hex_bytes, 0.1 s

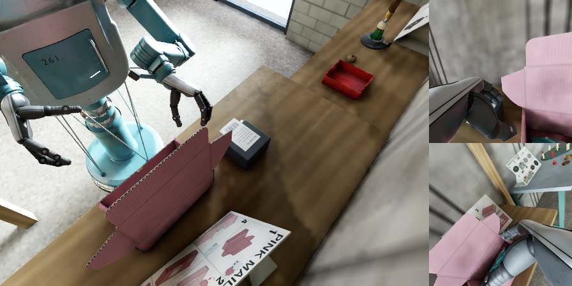R -322 441 301, 93 36 0, -16 42 -89, 96, tips 15 -12 123, 21 106 124, 4 106 125. L -70 551 419, 11 77 -63, -97 23 11, 56, tips 15 -11 124, 21 -82 126, 4 -82 126. Base. Camera 1516, -1 85 53, 100 1 0

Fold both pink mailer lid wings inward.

80080080080080080000080080080080080080080080080080080080080080080069B800800800800800800800800800857708879
